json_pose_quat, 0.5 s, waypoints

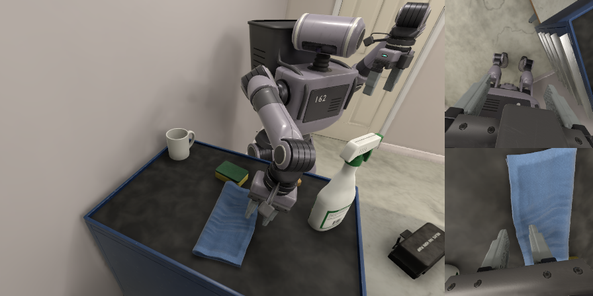R 480 -556 1012, -17 -15 -97, -65 -72 22, 36. L 340 -24 1224, 0 0 -100, 0 -100 0, 94. Camera 758 -800 1467, -73 36 -58, 42 91 3
{"right": {"position": [0.480, -0.556, 1.012], "rotation": [0.101, 0.927, -0.357, -0.051], "gripper": 0.036}, "left": {"position": [0.340, -0.024, 1.224], "rotation": [0.000, -1.000, 0.000, 0.000], "gripper": 0.094}}

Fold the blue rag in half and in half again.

{"right": {"position": [0.437, -0.538, 1.040], "rotation": [0.062, 0.996, -0.060, -0.031], "gripper": 0.033}}
